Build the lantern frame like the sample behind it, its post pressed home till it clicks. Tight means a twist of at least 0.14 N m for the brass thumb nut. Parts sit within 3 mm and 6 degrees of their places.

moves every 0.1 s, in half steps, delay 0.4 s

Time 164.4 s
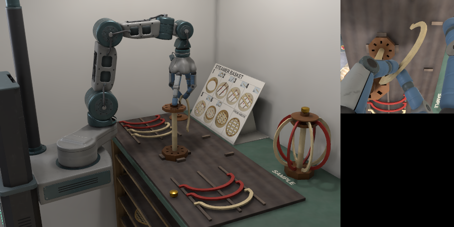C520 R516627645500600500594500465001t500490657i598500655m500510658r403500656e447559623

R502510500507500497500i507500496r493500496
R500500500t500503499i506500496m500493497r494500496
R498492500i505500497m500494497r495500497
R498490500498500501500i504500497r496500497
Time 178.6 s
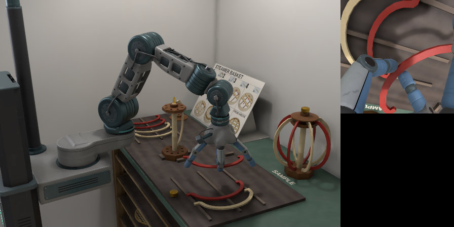C520 R543662559504600509524491597009t500488657i609500649m500516657r391500649e482566584

R481486492523600516500
R482484490523600518500
R482486488525600518500
R480486489525600518500
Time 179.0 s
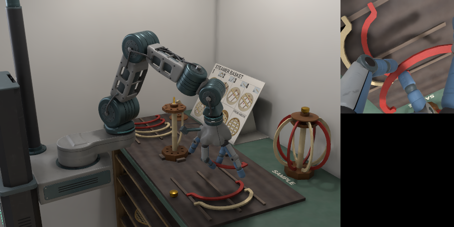C520 R539658557509598517584484551009t500488657i609500649m500516657r391500649e478565581

R480486489526600520500
R479486491528598521500
R478486489530598519500
R476486488531596517500
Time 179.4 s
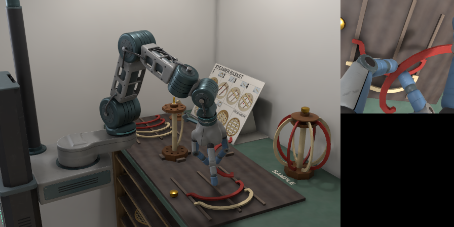C520 R535655555512596524599491488009t500488657i609500649m500516657r391500649e476564578

R476490490531590516500
R475492492532584512500
R473492492534578506500
R476492490533570501500
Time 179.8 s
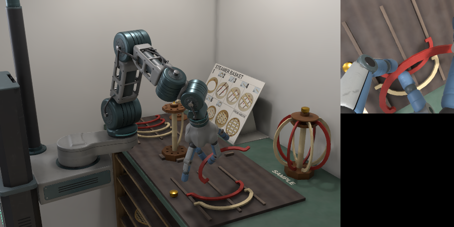C520 R531652553519593532565512425009t500488657i609500649m500516657r391500649e473563575

R481496494525550500500
R487500495517532498500
R488500497515526495500
R485502494520530492500
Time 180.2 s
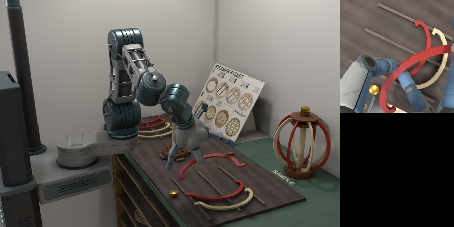C520 R525650551537585537501539408009t500488657i609500649m500516657r391500649e466561573

R475508492532540485500
R470516489544548479500
R470524487549542475500e464528407
R472532487548530470500
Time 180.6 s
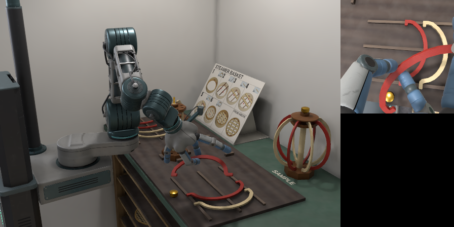C520 R523649550548580537481551416009t500488657i609500649m500516657r391500649e464560573

R476542490547518466500
R476548488544512461500
R476556488542508461500
R479556491538504462500
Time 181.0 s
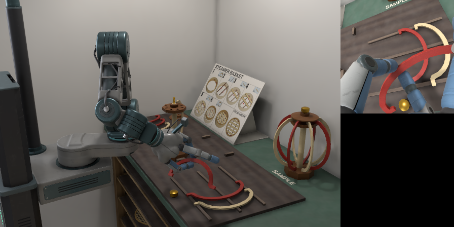C520 R518652548570560539467575443009t500488657i609500649m500516657r391500649e459563561

R487544495530502470500
R492528498521500480500
R496514501
R498504500502500499500
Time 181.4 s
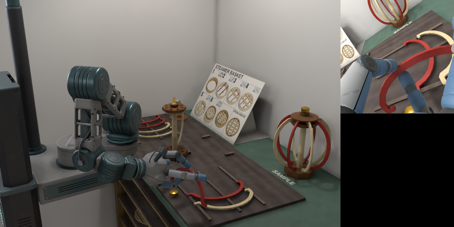C520 R513661546587523544487596474009t500488657i609500649m500516657r391500649e442585528

R500500500500500500500
hold
hold
R500506500498500500500
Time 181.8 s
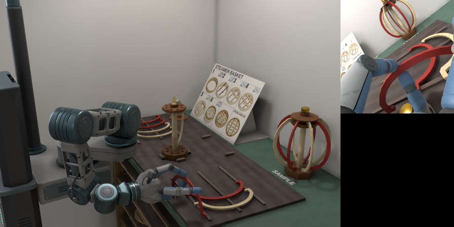C520 R511667545589501546504599490009t500488657i609500649m500516657r391500649e434607515

R500510502
R500510502
R500510500t500503499m500495498
Rt500501500m500498500
